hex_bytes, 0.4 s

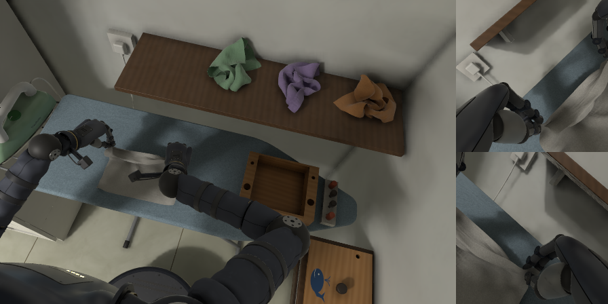R -114 896 438, -5 97 22, 1 -22 97, 0, tips 15 46 121, 24 57 125, 6 56 124, -10 43 56, -22 42 51. L -321 874 483, 16 97 16, -48 22 -85, 0, tips 14 -40 125, 24 -49 125, 5 -49 125, -10 -43 56, -22 -42 51. Base. Camera 1833, 6 88 47, 100 -7 0

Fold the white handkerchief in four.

82B7357DF7898117C4FFF80080080080080080080080080080080080080080080086E96A7D188B803804FFF800800800800800800800800800800800800800800800800800800
